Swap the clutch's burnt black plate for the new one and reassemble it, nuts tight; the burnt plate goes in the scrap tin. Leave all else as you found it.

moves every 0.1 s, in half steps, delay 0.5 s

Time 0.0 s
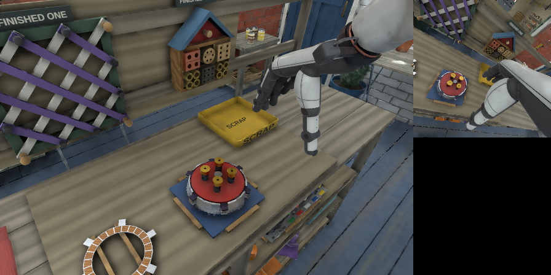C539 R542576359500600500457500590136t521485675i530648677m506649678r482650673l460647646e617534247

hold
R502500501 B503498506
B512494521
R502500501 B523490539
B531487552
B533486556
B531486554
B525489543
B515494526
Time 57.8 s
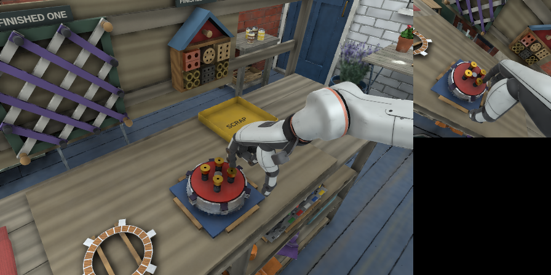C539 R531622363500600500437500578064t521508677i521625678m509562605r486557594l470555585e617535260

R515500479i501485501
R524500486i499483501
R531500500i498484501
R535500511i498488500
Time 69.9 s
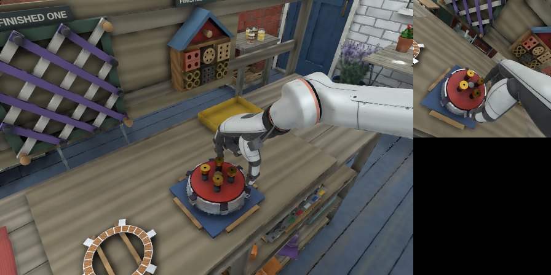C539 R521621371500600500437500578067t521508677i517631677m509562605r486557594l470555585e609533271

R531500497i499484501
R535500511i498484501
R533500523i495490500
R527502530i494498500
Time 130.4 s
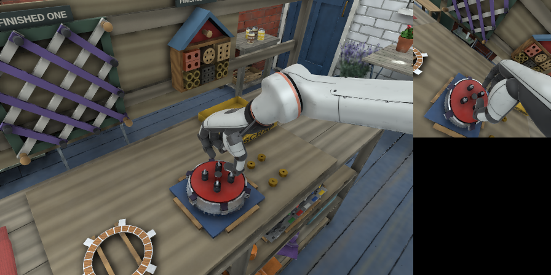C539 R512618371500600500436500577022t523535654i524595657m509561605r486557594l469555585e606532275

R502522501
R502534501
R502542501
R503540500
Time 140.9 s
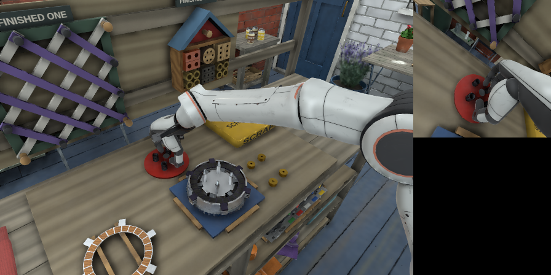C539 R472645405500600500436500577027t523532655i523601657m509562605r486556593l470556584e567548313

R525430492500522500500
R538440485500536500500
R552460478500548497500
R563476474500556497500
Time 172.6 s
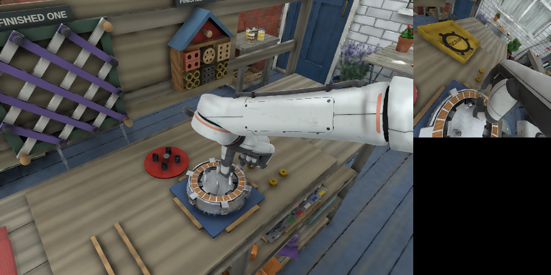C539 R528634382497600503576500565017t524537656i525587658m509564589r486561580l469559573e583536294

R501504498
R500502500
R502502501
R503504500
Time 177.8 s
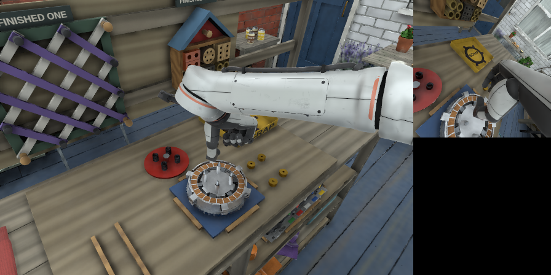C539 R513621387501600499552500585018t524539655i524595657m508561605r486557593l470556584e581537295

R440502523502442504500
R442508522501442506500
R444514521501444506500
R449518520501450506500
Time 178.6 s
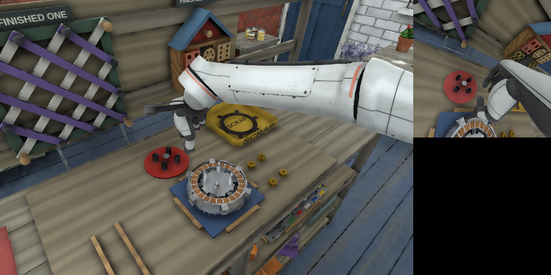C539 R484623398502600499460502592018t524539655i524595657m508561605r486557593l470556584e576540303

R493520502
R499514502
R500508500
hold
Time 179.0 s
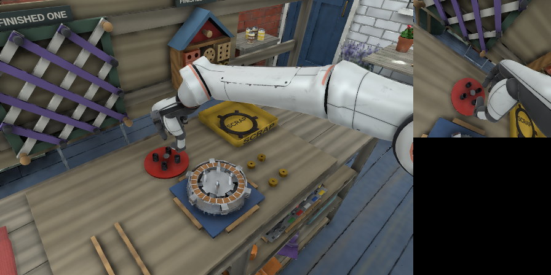C539 R474629402501600500436501577018t524539655i524595657m508561605r486557593l470556584e571545310

hold
hold
R503508503
R502518504
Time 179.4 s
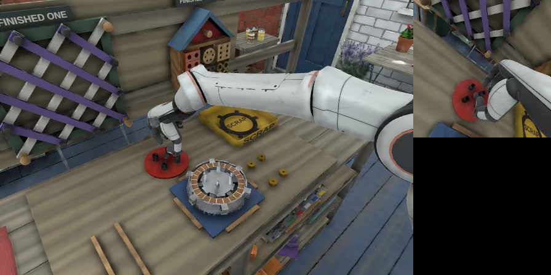C539 R472633403501600500434501576018t524539655i524595657m508561605r486557593l470556584e569546311

R503532505
R503538505
R502536504
R502528501
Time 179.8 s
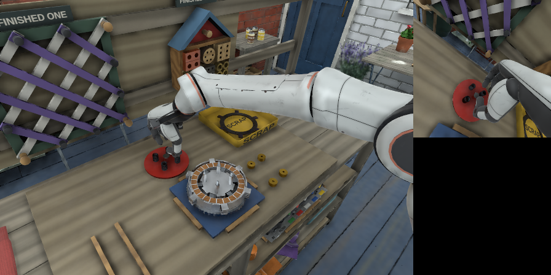C539 R472634403500600500435500576018t524539655i524594657m508561605r486557593l470556584e569546311

R503522500
R503516500
R503506500
R501500498
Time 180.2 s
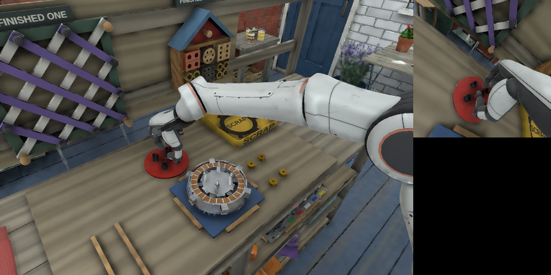C539 R472642404500600499435501576018t524539655i524594657m508561605r486557593l470556584e568548313

hold
hold
R503498500
hold
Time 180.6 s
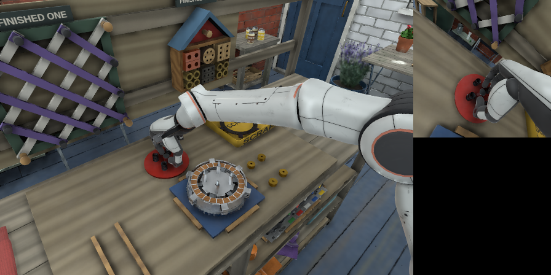C539 R472646404500600500435501576018t524539655i524594657m508561605r486557593l470556584e567548314

Rt500502500i500497500
Rt500505500i500495500
Ri500495500
Ri501495500
Rt500497500i501494500
Ri501494500
Ri500494500
Ri500494500
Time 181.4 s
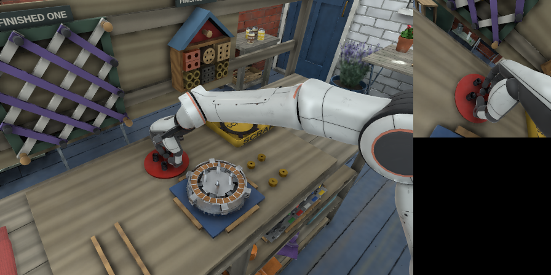C539 R472646404500600500435500576013t524542655i524592657m509561605r486557593l470556584e567548314

Ri500494500
Rt500504499i500498498
Rt501508498i501496497m500501498r500500498l500500498
Rt501511497i502492495m500500495r500500496l500500496
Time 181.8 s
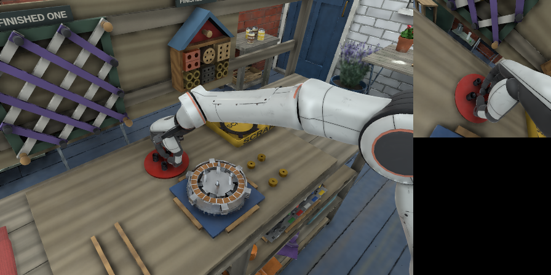C539 R472646404500600500435500576012t524540655i525585657m509561605r486557593l470556584e567548314

Rt501511496i502490494r500500496l501501496
Rt501509497i502490495m500500495r500500496l501501496
Rt501510497i502489495m500500496r500500496l501501497
Rm500500496r500501496l501501497
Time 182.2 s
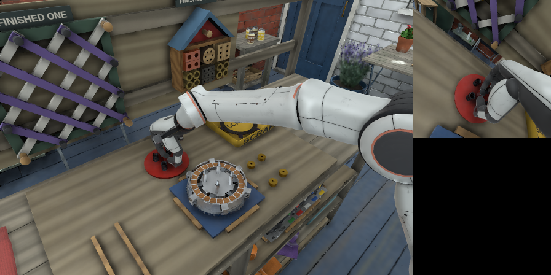C539 R472646404500600500435501576008t524543654i525583657m509562604r486557593l470556584e567548314

Rm500500496r500501496l500501497
Rt501510496m500500496r500501496l500501497
Rm500500496r500501496l500501497
Rm500501496l500501497
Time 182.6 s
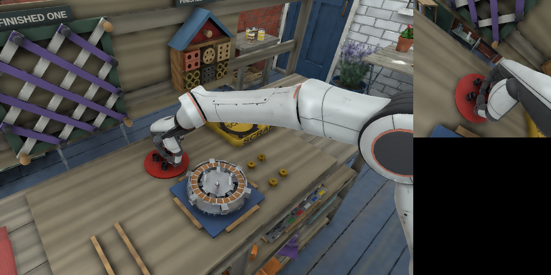C539 R472646404500600500435501576006t524545654i526582657m509562598r486557587l470557579e567548314

Rr499502498
R501496498
Rm500501499r499502498
hold
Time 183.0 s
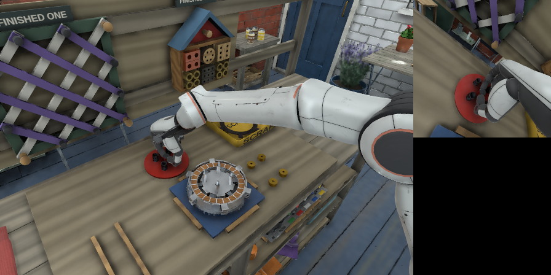C539 R472646404500600500435501576006t524545654i526582657m509562593r486558583l470558575e567548314

hold
R501488498
R501480498
R500468500
R502460501
R503448500
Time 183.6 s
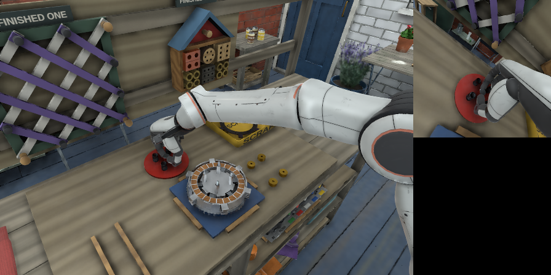C539 R472646404500600500435500576006t524545654i526582657m509563589r485560580l469559573e567548314

R505440497
R512428492
R520426485
R529424477
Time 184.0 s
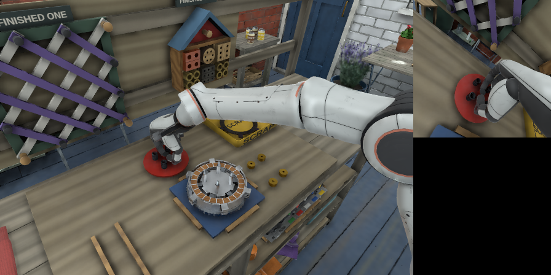C539 R472642404500600500435500576007t524545654i526582657m509564589r485560580l469559573e568547313

R538430469500502500500
R552444460
R560458453
R566476448
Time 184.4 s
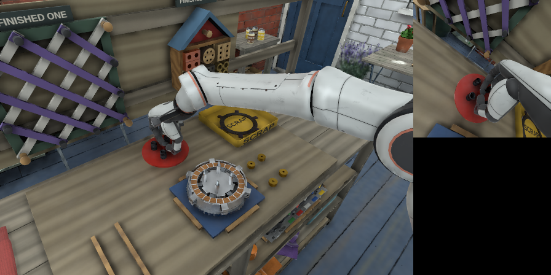C539 R474629403500600500435500576007t524545654i526582657m509564589r485560580l469559573e572544309

R569486445
R569494445498502499500
R566496446
R563498449
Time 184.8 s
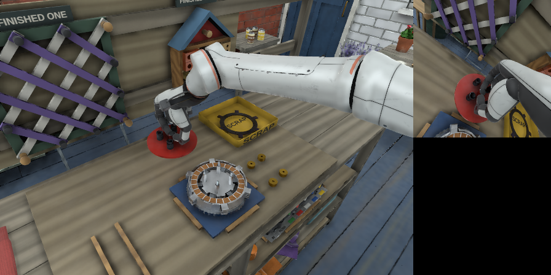C539 R483616396499600501435499576007t524545654i526582657m509564589r485560580l469559573e582537299

R560496453
R550498461
R541502466
R532506474
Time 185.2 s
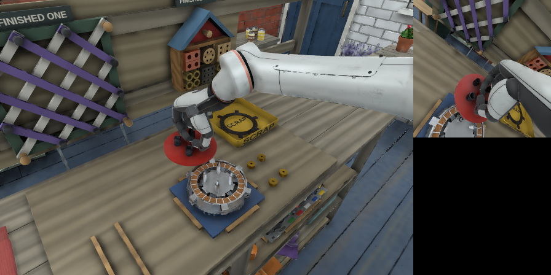C539 R497614384499600501436498577007t524545654i526582657m509564589r485560580l469559573e595533286

R523510482
R513510490
R505508497
R503504500
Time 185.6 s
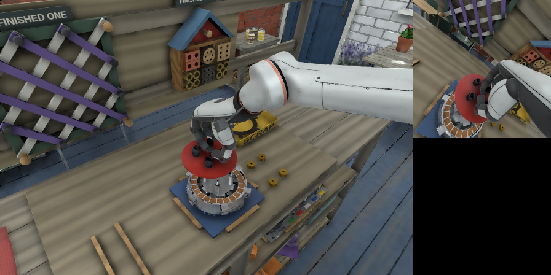C539 R507614375499600501436498577007t524545654i526582657m509564589r485560580l469559573e603532278

hold
R501498498
hold
hold
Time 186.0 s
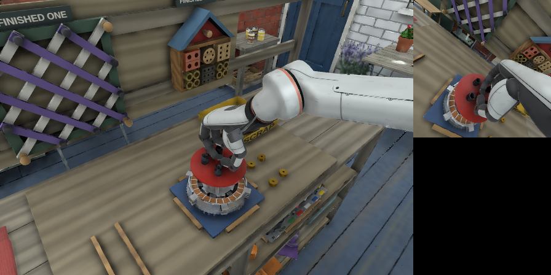C539 R512616371500600501436499577007t524545654i526582657m509564589r485560580l469559573e607533274

R502496501
R502496501500502500500
R502500501499502502500
R501506498497502500500
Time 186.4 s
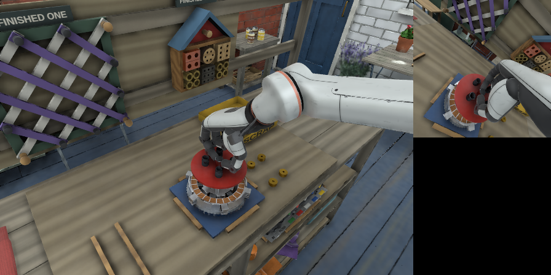C539 R512617371500600500436500577007t524545654i526582657m509564589r485560580l469559573e607533275

R503510500497504500500
R502508501497504500500
R502506501
R501506498
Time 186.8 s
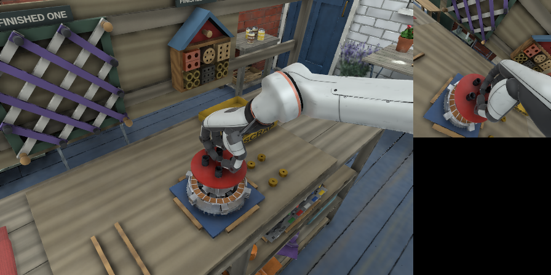C539 R512617371500600500437500577007t524545654i526582657m509564589r485560580l469559573e606532275

R501508498
R501508498
R503508500
R503506500t502510496r500501499
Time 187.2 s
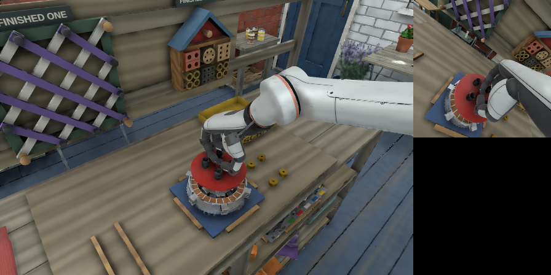C539 R512620371500600498439501579007t524545654i526582657m509564589r485560580l469559573e605532276

R503504500
R501502498
hold
hold
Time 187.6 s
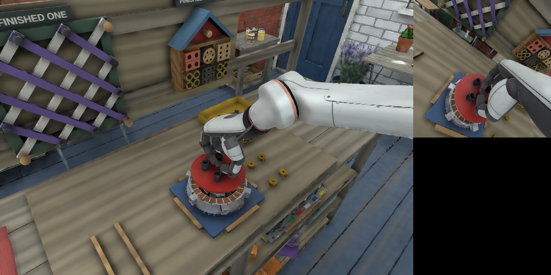C539 R512622371500600498438501579007t524545654i526582657m509564589r485560580l469559573e605532276

R502496501
hold
hold
hold
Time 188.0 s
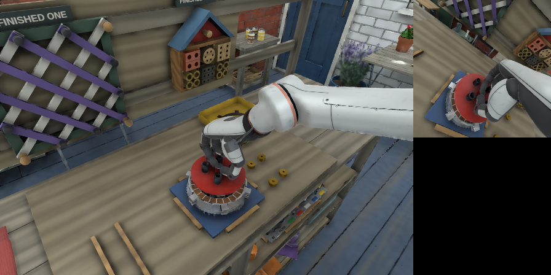C539 R512624371500600498438501579007t525545655i526582657m509564589r486561579l469559573e605532276

hold
hold
R503498500500498500500
hold
R501500498
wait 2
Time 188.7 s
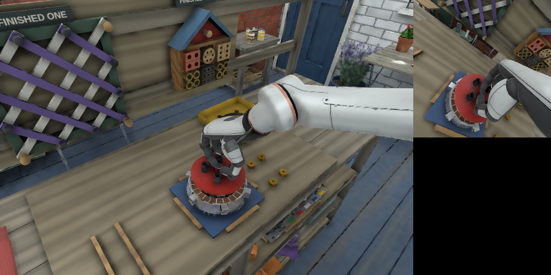C539 R512624371500600498438501579007t525545655i526582657m509564589r486561579l469559573e605532276

R503498500
R503500500
hold
R500500500
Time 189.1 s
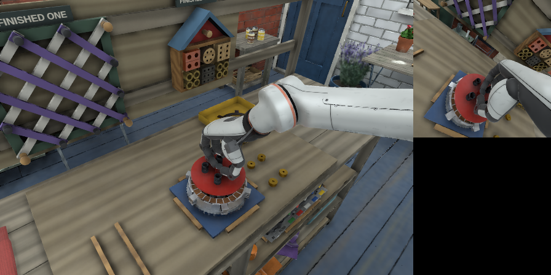C539 R512624371500600498438502578007t525545655i526582657m509564589r486561579l469559573e605532277

hold
R503500500
R503498500
R503498500
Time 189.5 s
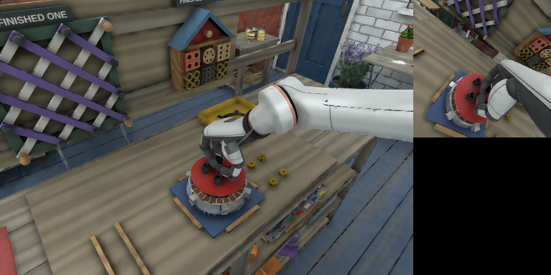C539 R513625371500600498438502578007t525545655i526582657m509564589r486561579l469559573e605532277

R501500498
R501502498
R501504498
R503506500
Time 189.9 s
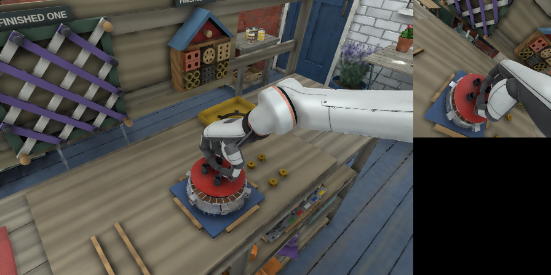C539 R513625371500600498438502578007t525545655i526582657m509564589r486561579l469559573e604532277

R502506501
R500506500
R501506498
R501506498
